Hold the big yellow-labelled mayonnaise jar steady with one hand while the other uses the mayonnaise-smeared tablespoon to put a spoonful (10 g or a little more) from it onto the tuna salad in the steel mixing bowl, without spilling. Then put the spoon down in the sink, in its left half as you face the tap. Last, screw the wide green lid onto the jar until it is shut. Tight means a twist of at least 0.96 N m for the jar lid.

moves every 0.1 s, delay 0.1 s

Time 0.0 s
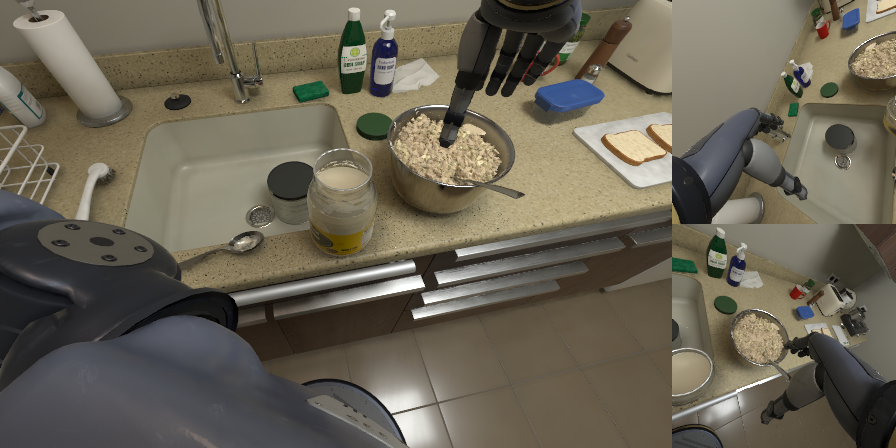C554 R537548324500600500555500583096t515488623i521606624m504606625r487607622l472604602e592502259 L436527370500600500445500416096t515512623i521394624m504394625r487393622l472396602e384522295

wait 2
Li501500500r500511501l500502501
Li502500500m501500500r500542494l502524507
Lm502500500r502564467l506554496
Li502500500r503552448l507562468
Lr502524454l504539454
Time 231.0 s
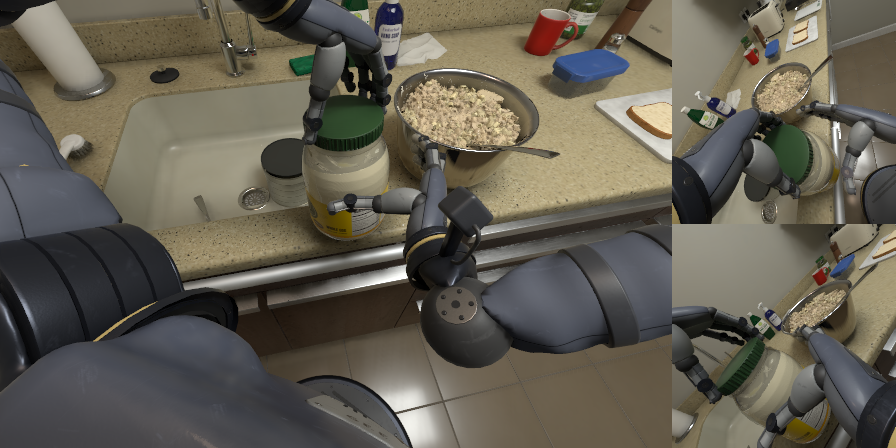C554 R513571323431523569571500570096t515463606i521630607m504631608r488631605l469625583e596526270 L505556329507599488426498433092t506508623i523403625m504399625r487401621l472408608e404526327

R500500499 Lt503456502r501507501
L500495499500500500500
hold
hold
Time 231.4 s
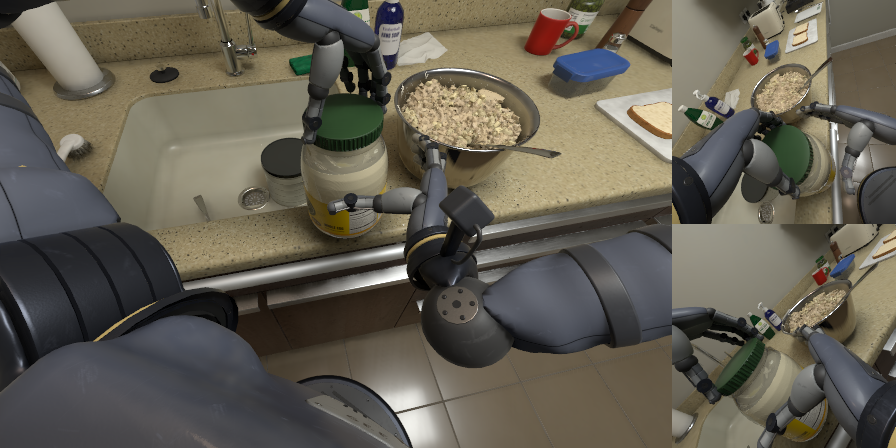C554 R513571323431523569571500570096t515463606i521630607m504631608r488631605l469625583e596526270 L505555329509599487426498433092t505508623i523404625m504399625r487401621l472408608e404526326

hold
hold
hold
Lt505456502r502507501
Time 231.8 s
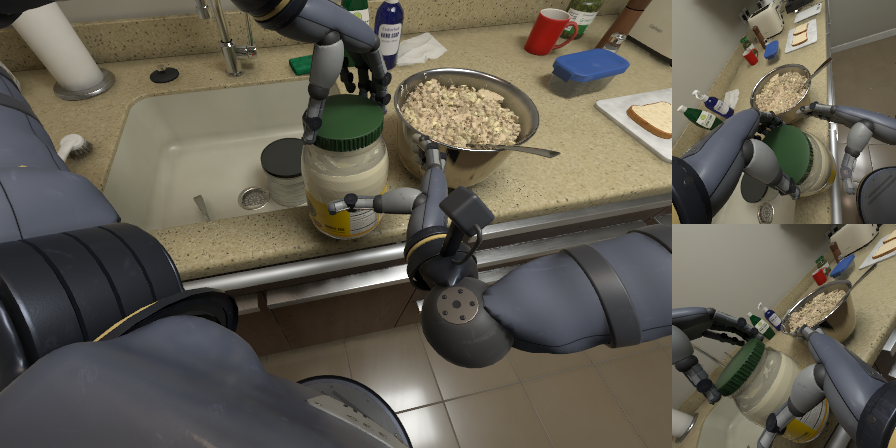C554 R513571323431523569571500570096t515463606i521630607m504631608r488631605l469625583e596526270 L505555329509599487426498433092t505509623i523404625m504399625r487401621l472408608e404526326

R500499497 L501495497
hold
hold
hold
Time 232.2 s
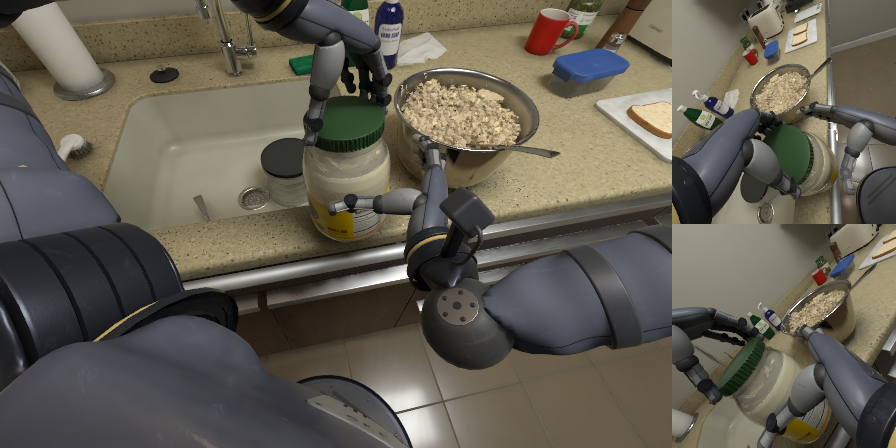C554 R513571322432523569571500570096t515463606i521630607m504631608r488631605l469625583e596526270 L505555328509599487426498433092t507509623i523404625m504400625r488402621l472408608e404526326

L499495499
hold
hold
hold
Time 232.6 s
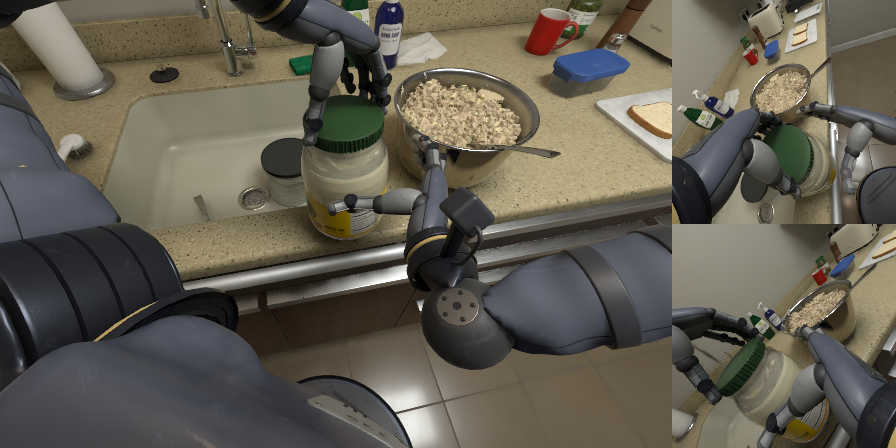C554 R513571322432523569571500570096t515463606i521630607m504631608r488631605l469625583e596526270 L505555328509599487426498433092t507509623i523404625m504400625r488402621l472408608e404526326

hold
L500495499500495500500
L500495500500491501500
L501496499501487501500
